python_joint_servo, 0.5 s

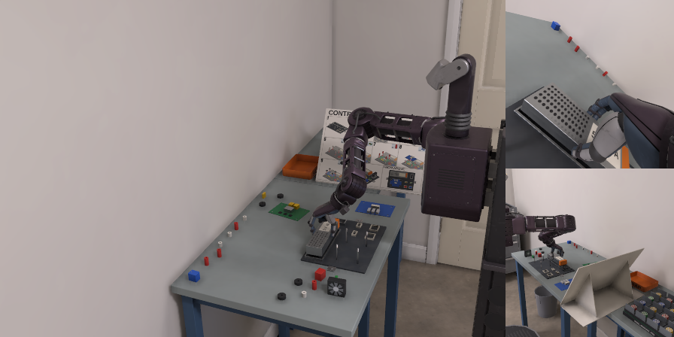R joints 90 21 -121 122 37 -78 117, 429 -6 48, -1 -1 -100, 100 1 -1, 45, tips 13 9 105, 20 67 105, 5 67 105, -9 35 47, -18 35 43. Torso joints 651. Base. Camera -75 1490 992, 41 -82 -41, -90 -42 -5
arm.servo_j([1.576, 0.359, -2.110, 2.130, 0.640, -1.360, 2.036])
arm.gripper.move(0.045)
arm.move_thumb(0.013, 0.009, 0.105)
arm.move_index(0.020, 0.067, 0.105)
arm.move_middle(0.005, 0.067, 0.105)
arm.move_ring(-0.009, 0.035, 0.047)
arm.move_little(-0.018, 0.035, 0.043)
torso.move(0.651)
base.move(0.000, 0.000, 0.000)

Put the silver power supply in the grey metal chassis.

arm.servo_j([1.604, 0.328, -2.160, 2.100, 0.672, -1.310, 2.067])
arm.gripper.move(0.031)
arm.move_thumb(0.017, 0.053, 0.089)
arm.move_index(0.018, 0.043, 0.099)
arm.move_middle(0.004, 0.044, 0.097)
arm.move_ring(-0.008, 0.035, 0.047)
